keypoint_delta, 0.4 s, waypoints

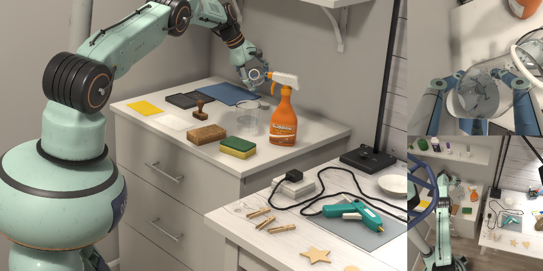R 193 736 2086, 50 86 11, -86 51 -10, 66, tips 0 -29 152, 35 22 150, -43 33 150. Camera 870, 1 41 91, 100 -2 0

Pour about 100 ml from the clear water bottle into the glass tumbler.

R514484489512477495555478474t500523492i495490500m504487500
